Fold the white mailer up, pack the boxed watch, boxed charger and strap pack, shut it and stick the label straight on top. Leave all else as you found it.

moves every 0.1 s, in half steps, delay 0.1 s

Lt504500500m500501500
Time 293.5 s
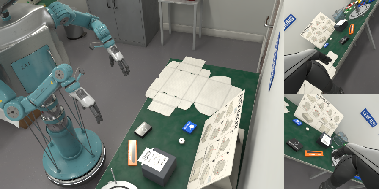C544 R422712452500600500572500431096t515488623i521606624m504606625e341698455 L445724543500600500428500570096t515512623i521394624m504394625e401692626

Lt515494501m500514501
Lt515484502m500516501
Lt511472504m499513502
Lt507470501m499515499
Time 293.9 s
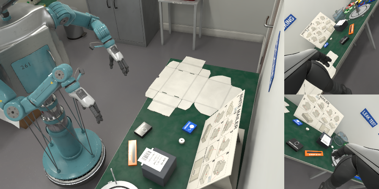C544 R422712452500600500572500430096t515488623i521606624m504606625e341698455 L445724543500600500428500570081t530497626i521394624m504409627e401692626

Lt506469497m500515498
Lt504469494m501515498
Lt502470491m501515497
Lt500472488m501514496
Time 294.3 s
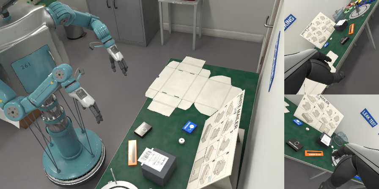C544 R422712452500600500572500430096t515488623i521606624m504606625e341698455 L445724543500600500428500570033t536458621i521394624m504427624e401692626

Lt499474485m500514495
Lt499476483m500513494
Lt499480482m500513493
Lt499487486m501512492
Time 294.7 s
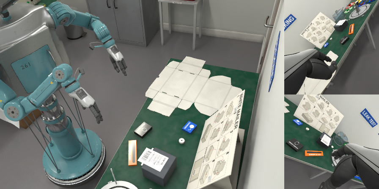C544 R422712452500600500572500430096t515488623i521606624m504606625e341698455 L445724543500600500428500570000t535428602i521394624m504445617e401692626

Lm501511492
Rt514506501m500491500 Lm500511491
Rt515509501m500484501 Lt502500499m499510491
Rt514524503m499484501 Lt503500499m499509490
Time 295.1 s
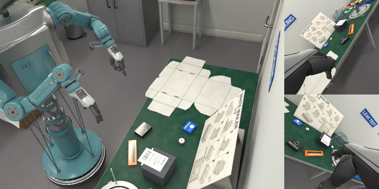C544 R422712452500600500572500430094t526493624i521606624m504598626e341698455 L445724543500600500428500570000t535421594i521394624m505459606e401692626

Rt508528502m499486500 Lm501508490
Rt505531499m500485498 Lt497500499m501508489
Rt505531495m501485498 Lm501507489
Rt503530492m501485497 Lm500506489
